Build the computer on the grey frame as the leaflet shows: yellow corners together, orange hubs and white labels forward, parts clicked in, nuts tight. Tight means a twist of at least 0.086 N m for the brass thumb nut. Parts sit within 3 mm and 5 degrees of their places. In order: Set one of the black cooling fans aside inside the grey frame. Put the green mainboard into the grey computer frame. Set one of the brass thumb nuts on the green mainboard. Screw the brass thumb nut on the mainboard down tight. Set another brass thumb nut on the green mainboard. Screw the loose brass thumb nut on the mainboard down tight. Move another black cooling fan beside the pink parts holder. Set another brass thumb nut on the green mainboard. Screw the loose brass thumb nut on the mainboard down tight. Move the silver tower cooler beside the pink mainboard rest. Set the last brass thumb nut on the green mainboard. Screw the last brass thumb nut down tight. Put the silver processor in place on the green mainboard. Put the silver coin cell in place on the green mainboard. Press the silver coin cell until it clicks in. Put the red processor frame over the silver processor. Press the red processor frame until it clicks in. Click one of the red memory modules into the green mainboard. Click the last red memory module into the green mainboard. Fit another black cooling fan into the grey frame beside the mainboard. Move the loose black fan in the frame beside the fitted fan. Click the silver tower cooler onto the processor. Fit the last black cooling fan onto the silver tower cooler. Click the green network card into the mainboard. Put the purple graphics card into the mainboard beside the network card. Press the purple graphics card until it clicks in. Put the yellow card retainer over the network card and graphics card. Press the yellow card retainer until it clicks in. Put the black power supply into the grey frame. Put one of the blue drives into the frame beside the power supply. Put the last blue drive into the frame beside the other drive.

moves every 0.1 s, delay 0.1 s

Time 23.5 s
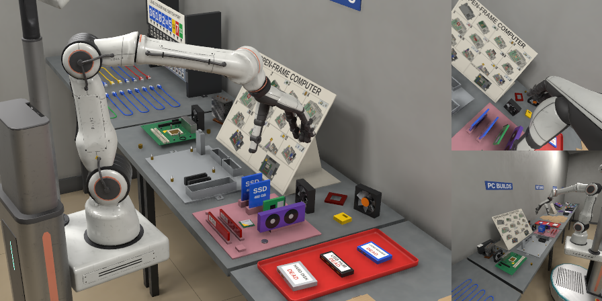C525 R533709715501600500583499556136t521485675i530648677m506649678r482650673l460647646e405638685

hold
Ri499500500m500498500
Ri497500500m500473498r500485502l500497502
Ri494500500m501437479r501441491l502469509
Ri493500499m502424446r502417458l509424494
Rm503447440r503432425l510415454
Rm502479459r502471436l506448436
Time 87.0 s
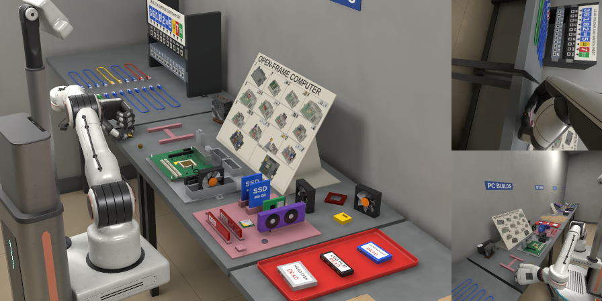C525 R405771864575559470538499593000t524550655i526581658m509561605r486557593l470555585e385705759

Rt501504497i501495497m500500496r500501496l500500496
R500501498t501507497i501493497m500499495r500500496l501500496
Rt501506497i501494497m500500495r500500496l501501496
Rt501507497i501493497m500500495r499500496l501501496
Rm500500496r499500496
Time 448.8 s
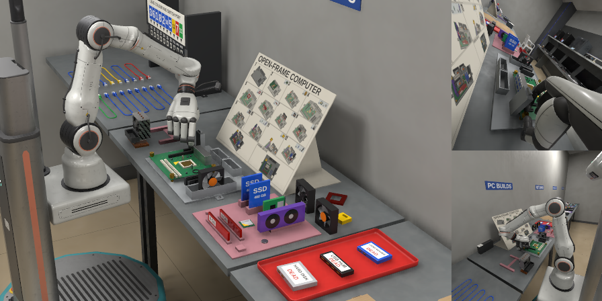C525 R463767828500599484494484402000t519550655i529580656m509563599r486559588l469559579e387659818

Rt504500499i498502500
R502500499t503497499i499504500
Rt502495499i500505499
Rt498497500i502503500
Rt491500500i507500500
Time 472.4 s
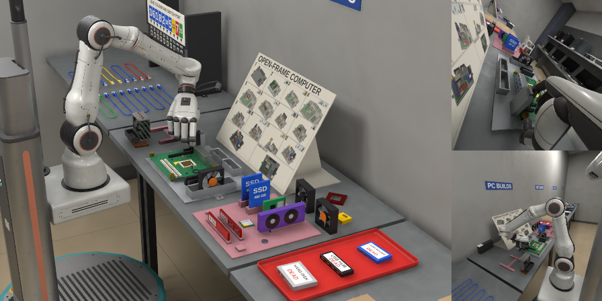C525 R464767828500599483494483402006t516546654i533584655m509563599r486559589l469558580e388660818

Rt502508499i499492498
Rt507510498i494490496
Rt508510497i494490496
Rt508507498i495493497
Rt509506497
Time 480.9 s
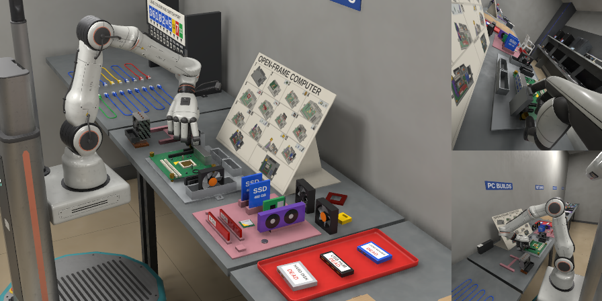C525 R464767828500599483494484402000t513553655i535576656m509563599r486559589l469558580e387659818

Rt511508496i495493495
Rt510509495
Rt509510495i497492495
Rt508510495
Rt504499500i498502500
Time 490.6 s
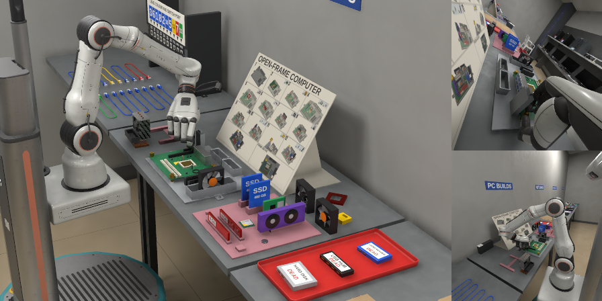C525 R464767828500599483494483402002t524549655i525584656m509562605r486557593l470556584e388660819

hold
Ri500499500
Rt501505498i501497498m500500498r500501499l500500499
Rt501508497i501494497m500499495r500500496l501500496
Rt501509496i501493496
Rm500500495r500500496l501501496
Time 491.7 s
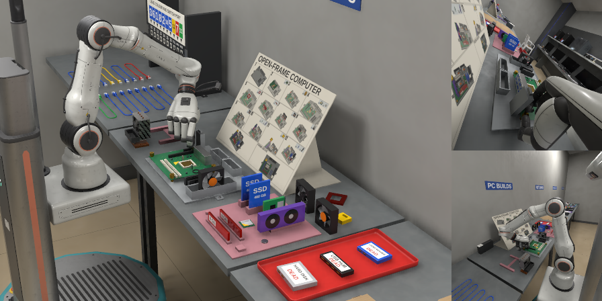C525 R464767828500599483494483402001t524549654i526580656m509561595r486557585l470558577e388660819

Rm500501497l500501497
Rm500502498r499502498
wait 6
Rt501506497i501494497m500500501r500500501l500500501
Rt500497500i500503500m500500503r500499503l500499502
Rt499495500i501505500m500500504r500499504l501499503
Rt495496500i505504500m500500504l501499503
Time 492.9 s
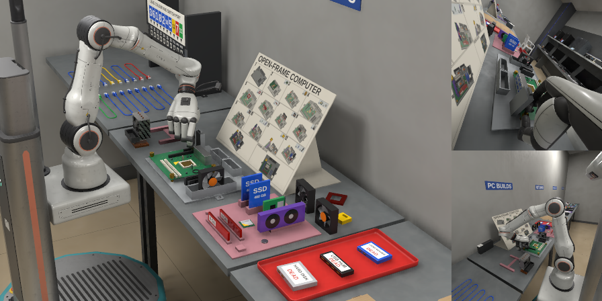C525 R464767828500599483494483402002t524548654i526580656m509563592r486559582l469559574e388660819

Rt490501500i509500500m500500503r500500503
Rt488505500i511495500m500500503l500500502
Rt491507500i508494500r500500502
Rt498507499i502493499m500500502r500500502l501500502
Rt504509498i496491497m500500502
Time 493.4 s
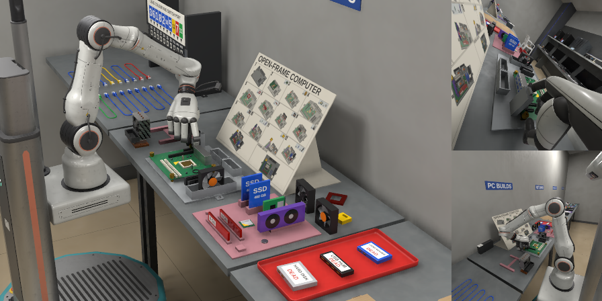C525 R464767828500599483494483402001t511549654i538580656m509563598r486558587l469558578e388660819

Rt508510498i493489496
Rt509507499i495492497r500500501
Rt509506498i495494497m500500501l500500501
Rt510506497i495494496
Rt511506496i495494495
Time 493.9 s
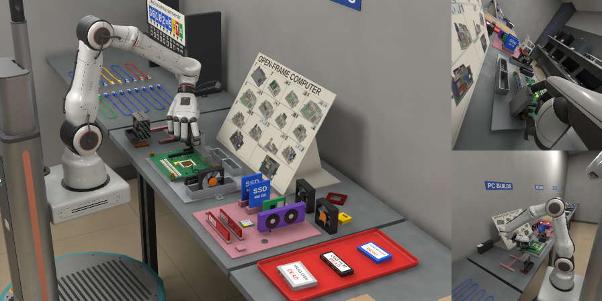C525 R464767828500599484494484402000t512554655i536575656m509563600r486558589l469557580e387659818

Rt512506496i495494495r500499501
Rt513507496
Rt514508496i496493495
Rm500500501
Rt514509495
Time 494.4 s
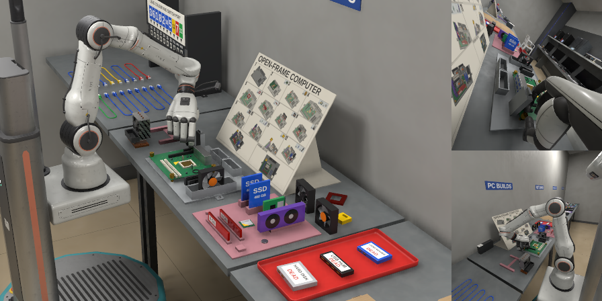C525 R463767828500599484494484402000t515551655i529578655m509563600r486557590l469557580e387659818

Rt510498499i499502501
Rt510495499i499505501
Rt509494500i499507502
Rt499496500i501505501
Rt491499500i507501500
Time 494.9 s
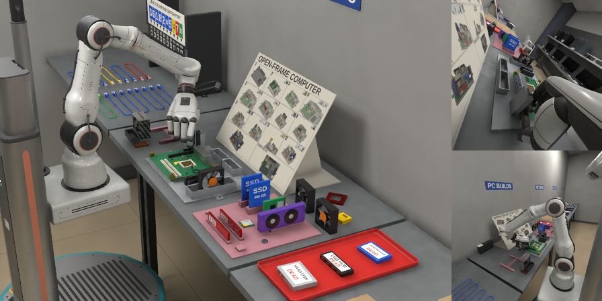C525 R464767828500599483494483402005t526546654i526583656m509563601r486557590l469557580e388660818

Rt487504500i511496500
Rt488506500i511494500
Rt494507500i505494500
Rt502508499i499492498
Rt507511498i494490496
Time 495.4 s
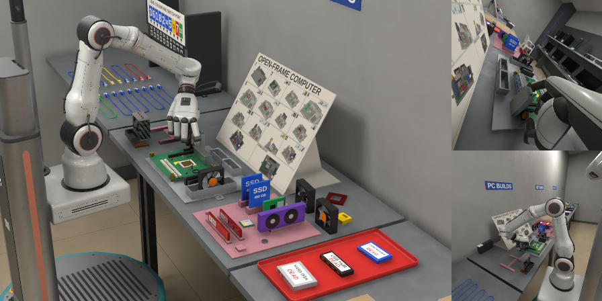C525 R464767828500599483494483402000t511550654i539579656m509563601r486557590l469557580e388660819

Rt508510497i493490495
Rt508506498i495493496
Rt509506497i495493496
Rt511506496
Rt512506496i495494495
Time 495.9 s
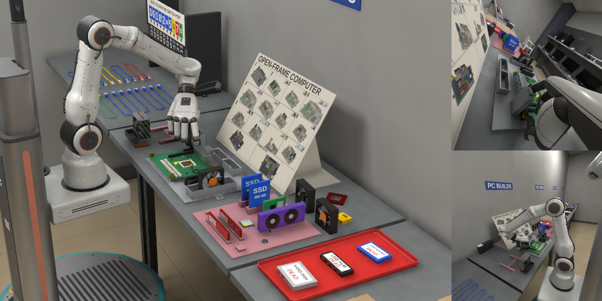C525 R464767828500599483494483402000t512554655i535575656m509563601r486557590l469557580e388660818

Rt513506496i495493495
Rt513507496i495493495
Rt514508495
Rt513509495i498493497
Rt513509495i500494497
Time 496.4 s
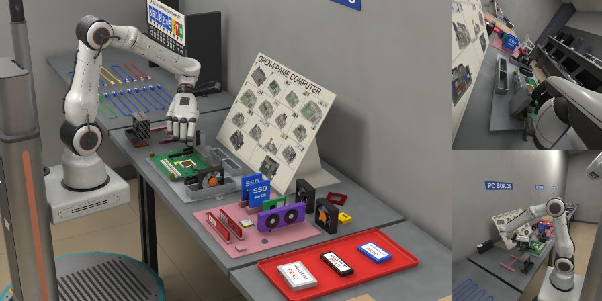C525 R463767827500599483494483402000t515551655i528577655m509563601r486557590l469557580e387659818

Rt510505496i500497498
Rt510498499i499504501
Rt509493500i498508502
Ri499507502
hold
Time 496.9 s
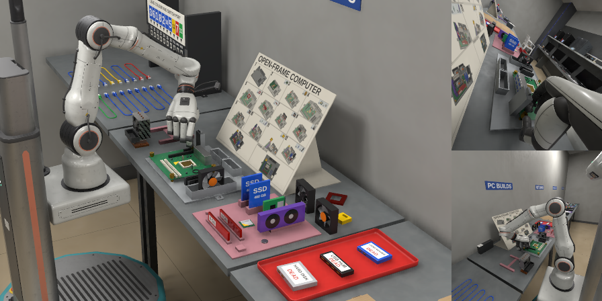C525 R463767828500599484494484402003t524547654i526581655m509563601r486557590l469557580e387659818

Rt499499500
hold
Rt500501500
Ri499502500m500500502r500500502l500499501
Rt500502500m499499504r500500503l501498504
Rm499500503r500500503
Rt500506500i501496501m500499502r500500502
hold
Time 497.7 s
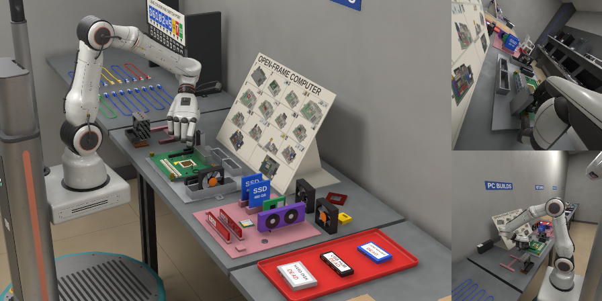C525 R464767828500599483494483402007t524546655i525587656m509562604r486557593l470556584e388660819

Rt500505500i501495500
Rt500498500i500495500
Rt500498499i500495500
Rt500500499i500499499
Rt500505498i500497498m500500499r500500499l500500499
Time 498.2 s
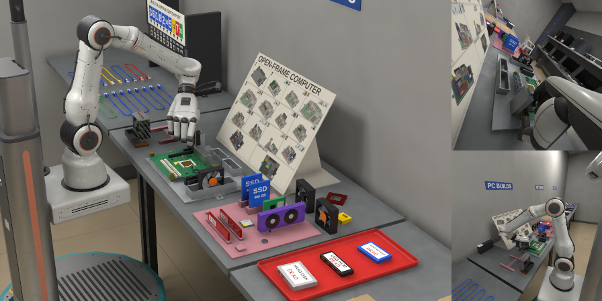C525 R464767828500599483494483402002t524547655i526580657m509561605r486557594l470555584e388660819

Rt501508497i501495496m500499495r500500496l501500496
Rt501508497i501494497l501501496
Rt501509497i501493497m500500495r500500496l501501496
Rm500500495r500500496l501501496
Rr500501496
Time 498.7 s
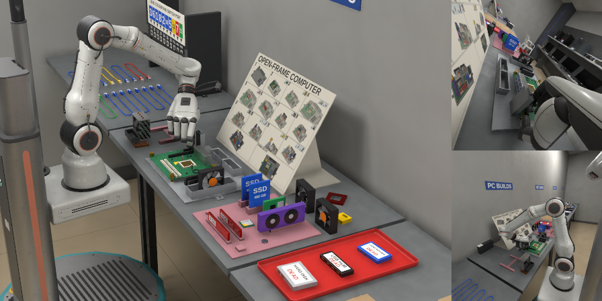C525 R464767828500599483494483402000t524549655i526579656m509561599r486557589l470556579e388660819

Rm500500496r500501496l500501497
Rt501509496m500500496r500501496l500501497
Ri501493496m500500496r500501496l500501497
Rm500501496r499501496l500501497
hold
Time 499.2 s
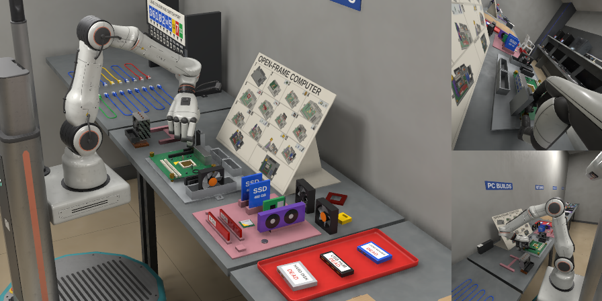C525 R464767828500599483494483402000t524549655i526579656m509561592r486558582l470558574e388660818

Rm500502498r499502498l500501499
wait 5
Rt501504498i501496498m500500502r500499501l500500501
Rt500496500i500504500m500500503r500499503l500499502
Rt498495500i501505500m500499504r500499504l501499503
Rt494497500i505503500m500499504l501499503
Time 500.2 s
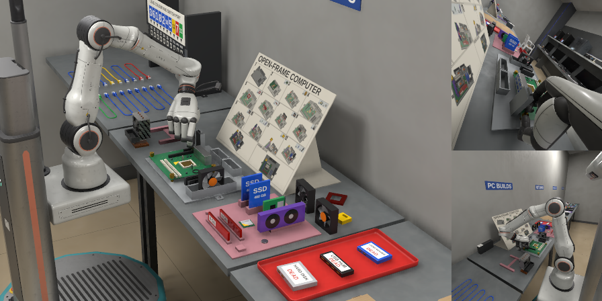C525 R464767828500599483494483402003t524547655i526581656m509563592r486559582l469559574e388660818

Rt490502500i510498500m500500503r500500503l501500503
Rt488506500i511495500m500500503
Rt492506500i506494500r500500502
Rt499507499i500493499m500500502l501499501
Rt506509498i495491497r500500501
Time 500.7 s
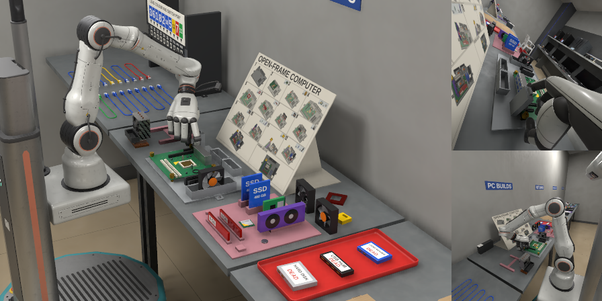C525 R464767828500599483494483402000t511551655i538578656m509562597r486559586l469558578e388660819

Rt509511497i494490495m500500501r500500501l500500501
Rt509507498i495493496m500500501
Rt510507498r500500501
Rt510506497l501500501
Rt512506497i495493495m500500501
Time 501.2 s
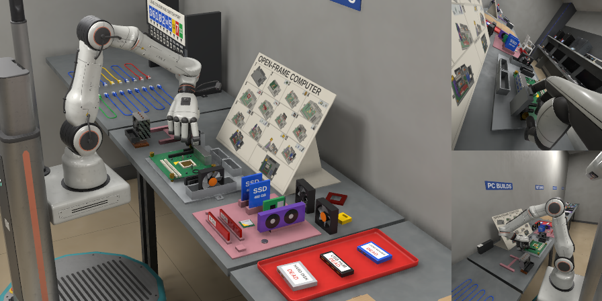C525 R464767828500599483494483402000t512554655i535576657m509562598r486559588l469558579e388660818

Rt513506496
Rt515507495i495493494
Ri496492495r500499501
Rt514509495
Ri499493497
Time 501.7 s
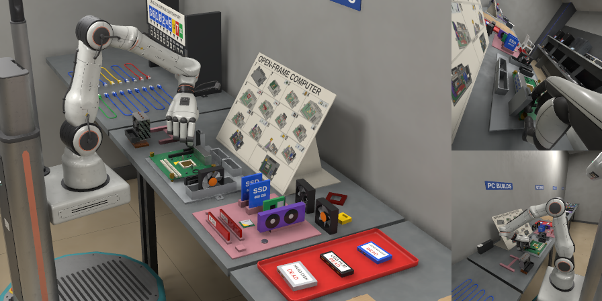C525 R463767827500599483494484402000t515551655i528577655m509562599r486558589l470558580e387659818

Rt510498500i499503502
Rt510494500i499506502
Ri499507502
Rt499497499i502504500
Rt491501500i508500500
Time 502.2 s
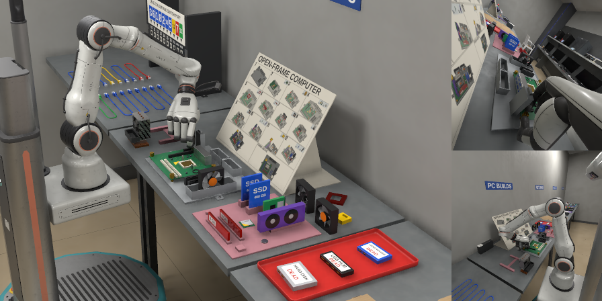C525 R464767828500599483494483402006t525545655i526583656m509562599r486558589l470558580e388660818

Rt487504500i512496500
Rt489506500i510495500
Rt495507499i503494499
Rt503509498i497491497
Rt508511497i494489496
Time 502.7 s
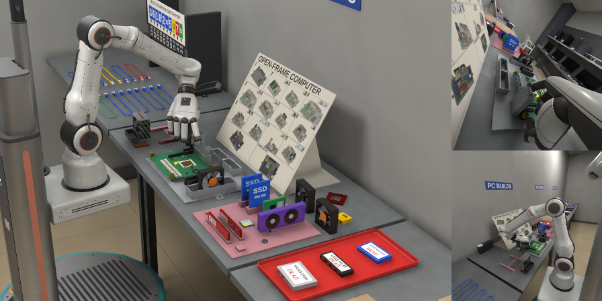C525 R464767828500599483494483402000t511552655i538577656m509562599r486558589l470558580e388660819

Rt509507498i494492496
Rt509507498
Rt510507497
Rt512507496i496493495
Rt513507496i496493495
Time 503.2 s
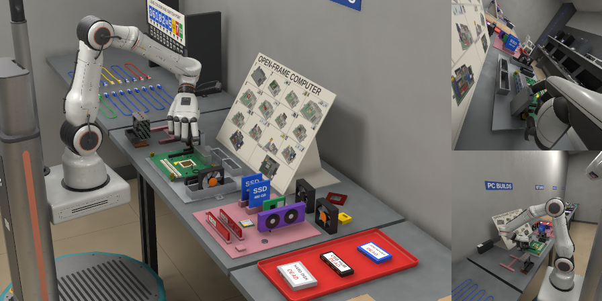C525 R464767828500599483494484402000t511554655i534576657m509562599r486558589l470558580e388660818

Rt514507496i495493495
Rt515507495
Rt514508495i496492495
Rt513509495
Rt510509495i500493497
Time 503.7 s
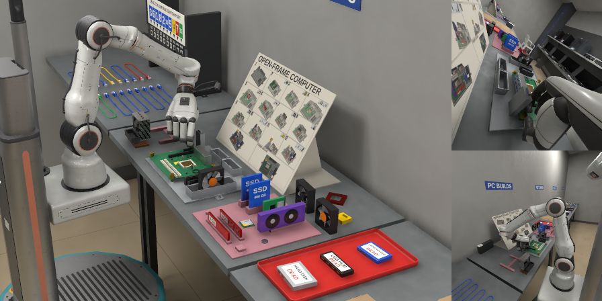C525 R463767828500599483494484402000t516551655i527577655m509562599r486558589l470558580e387659818

Rt510504497i501498499
Rt509497499i499504501
Rt509494500i498507502
hold
Rt501497500
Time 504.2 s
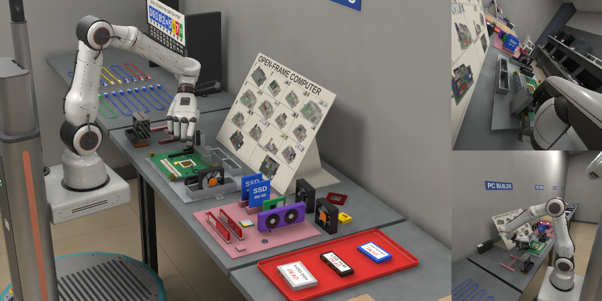C525 R464767828500599483494483402005t525546655i526582656m509562599r486558589l470558580e387659818

Rt499499500i500501500
Ri501500500
Rt500501500i500501500
Rt500502500i499502500m499500503r500500503l500499502
Ri499503500
Rm500500503r500500503l500500502
R500491500m500500503r500500503l500500502
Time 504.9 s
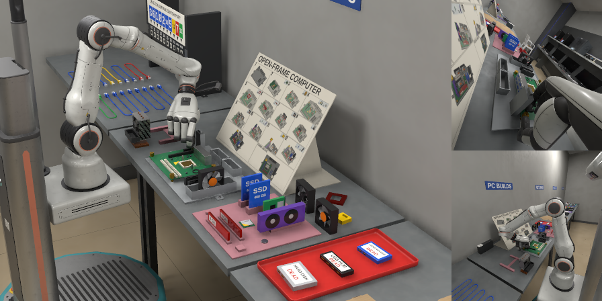C525 R464767828500599483494483402007t525546655i525586656m509562602r486557591l469557582e388660819

R500479500t500499500i500501500m500500503
R500465498t499494500i499506500l501499501
R500452496t499489500i499511500l501499501
R503449487
R508453474500499500500t500494500i499505500
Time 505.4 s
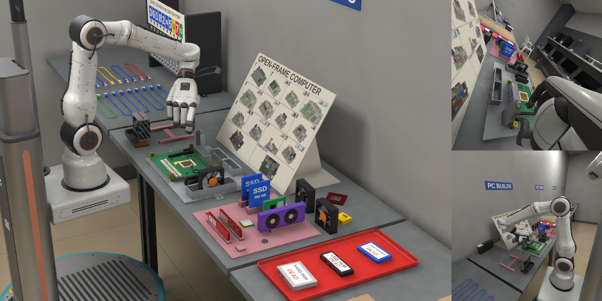C525 R464750827501599484494484401019t524538655i524596657m509562605r486557594l470556584e382658814

R513467461501498500500
R516481450501498500500
R518492444501497500500
R518497443500497500500
R518498444500497499500
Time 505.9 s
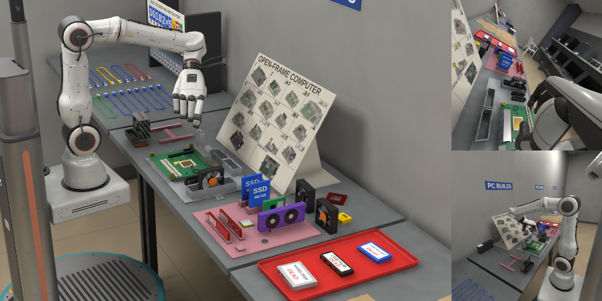C525 R472737802500599487499487401024t524535655i524598657m509562605r486557594l470556584e374657807

R518499444500497499500
R518499443500497499500
R518500444500498499500
R518503444500498499500
R518506443500497499500
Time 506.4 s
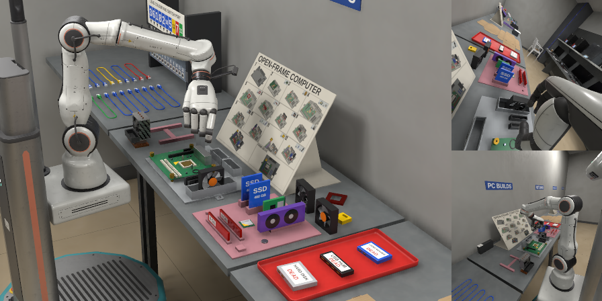C525 R483737772500600490504490401024t524535655i524598657m509562605r486557594l470556584e374657806

R518510445500497499500
R518513445500497499500
R518516445500497499500
R517517446500497498500
R517518445499497498500
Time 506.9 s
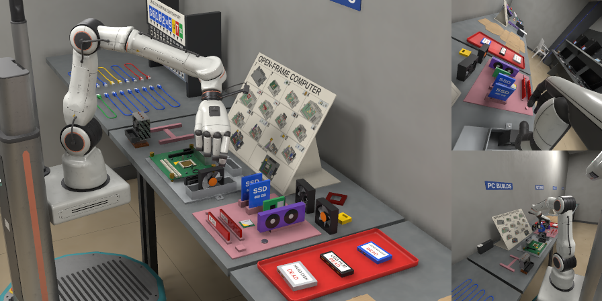C525 R493743742500600493510493401024t524535655i524598657m509562605r486557594l470556584e385658803

R517517446500497499500
R518518447500498499500
R517518447500498498500
R515516452500497499500
R513513457
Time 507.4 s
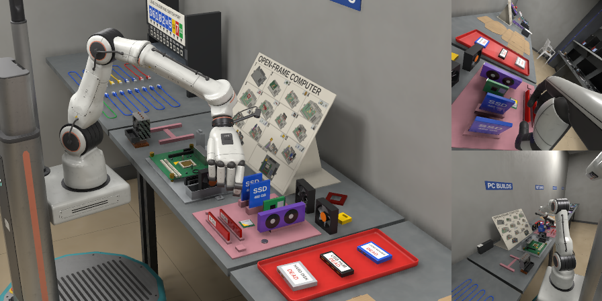C525 R502753713500600496515496401024t524535655i524598657m509562605r486557594l470556584e401663793

R510510469499499498500
R506507480499499498500
R503503490
R501501496
hold
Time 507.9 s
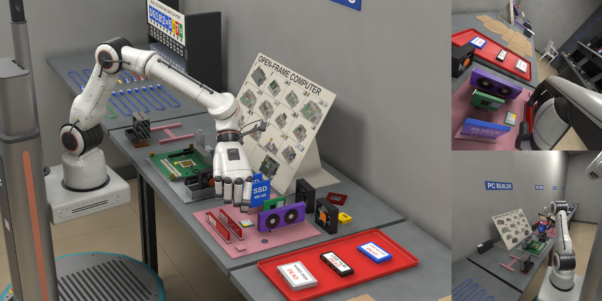C525 R507757701501600496517496402024t524535655i524598657m509562605r486557594l470556584e408668785

hold
hold
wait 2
R499499503
hold
hold
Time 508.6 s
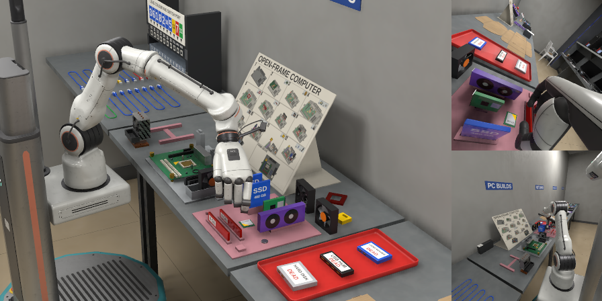C525 R507757701501600496517495402024t524535655i524598657m509562605r486557594l470556584e408668785

hold
R501509500
R503518500
R504525501501500500500
R505525501
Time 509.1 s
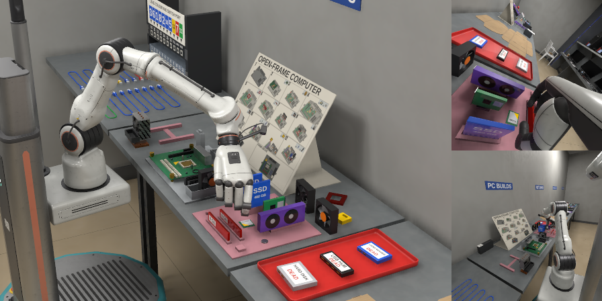C525 R508761701501600496517496402024t524535655i524598657m509562605r486557594l470556584e410669784

R503522501500500500500
R502513501
R501506501
hold
hold
